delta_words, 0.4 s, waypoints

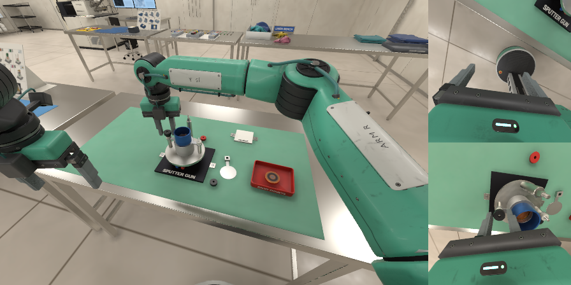R -163 366 456, 0 100 0, 100 0 4, 32. L -306 297 199, 0 100 0, 100 0 3, 110. Camera 503, 0 68 74, 100 0 0

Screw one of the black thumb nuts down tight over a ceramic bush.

R left 1 ccw 51 L right 0 tipaway 0
